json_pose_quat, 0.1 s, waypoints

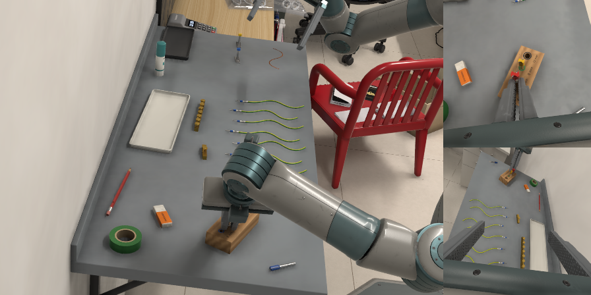R 550 -140 245, 32 73 -60, 92 -8 39, 128. L 614 369 47, 5 -53 -85, -100 -9 0, 7. Camera 661 1509 934, -1 -85 -53, -99 -6 11
{"right": {"position": [0.550, -0.140, 0.245], "rotation": [0.142, -0.603, -0.662, -0.422], "gripper": 0.128}, "left": {"position": [0.614, 0.369, 0.047], "rotation": [0.185, 0.709, -0.649, 0.203], "gripper": 0.007}}

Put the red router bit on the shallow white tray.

{"right": {"position": [0.550, -0.140, 0.244], "rotation": [0.142, -0.603, -0.662, -0.423]}, "left": {"position": [0.615, 0.369, 0.046], "rotation": [0.188, 0.709, -0.649, 0.204], "gripper": 0.005}}
